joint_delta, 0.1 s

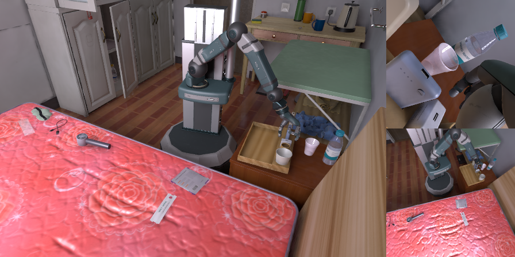R joints -67 38 104 -1 -21, 294 553 102, 22 -4 -98, 11 99 -1, 45, tips 16 6 125, 15 87 125, 6 44 73. Torso joints 310. Base. Camera 1474 367 906, -79 -22 -57, -27 96 1

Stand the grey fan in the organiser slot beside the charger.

R511461514525499501t500500500i500500500m500500501 B500500500
